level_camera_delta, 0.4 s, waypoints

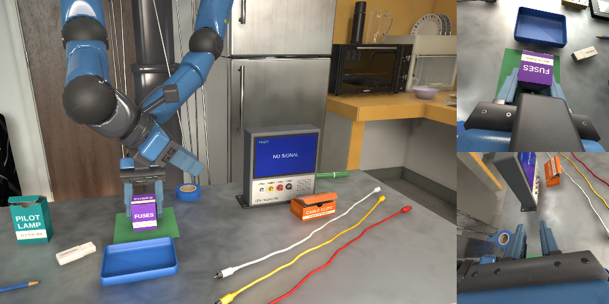R -70 231 603, 64 63 43, 45 14 -88, 27. L -172 341 610, 16 64 -75, -98 0 -21, 50. Base. Camera 366, 0 32 95, 100 0 0

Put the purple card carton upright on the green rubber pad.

R500500500 L500500500500500500524
